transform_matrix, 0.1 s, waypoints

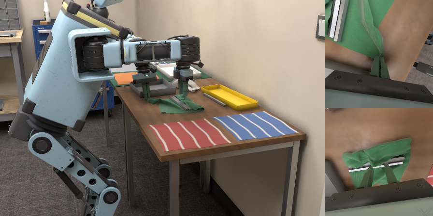R 492 -7 845, 0 0 -100, 12 -99 0, 32. L 348 118 802, 4 -24 -97, -99 -15 -1, 2. Base. Camera -106 -1612 1381, 28 90 -34, 95 -30 -1
right matrix: 0.993 0.122 -0.002 0.492 0.122 -0.993 0.002 -0.007 -0.002 -0.002 -1.000 0.845; gripper: 0.032
left matrix: 0.147 -0.988 0.043 0.348 -0.959 -0.153 -0.239 0.118 0.243 -0.006 -0.970 0.802; gripper: 0.002
base: 0.000 0.000 0.000

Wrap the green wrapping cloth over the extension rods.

right matrix: 0.993 0.120 0.000 0.493 0.120 -0.993 0.004 -0.006 0.001 -0.004 -1.000 0.845
left matrix: 0.147 -0.988 0.038 0.348 -0.972 -0.152 -0.180 0.118 0.184 -0.011 -0.983 0.800; gripper: 0.001
